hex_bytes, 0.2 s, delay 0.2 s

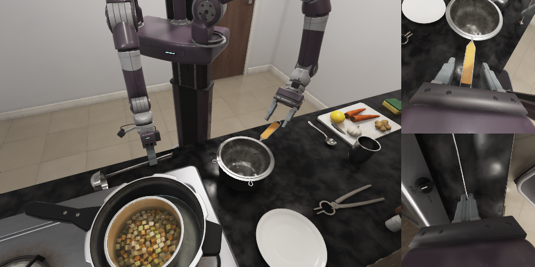R -185 638 494, 15 87 -47, -33 49 81, 3. L 289 520 597, -47 70 -54, -74 2 67, 60. Camera 672, 0 70 71, 100 0 0

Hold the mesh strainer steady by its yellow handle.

80C7B570C800800800FFF8008008008008008005D1
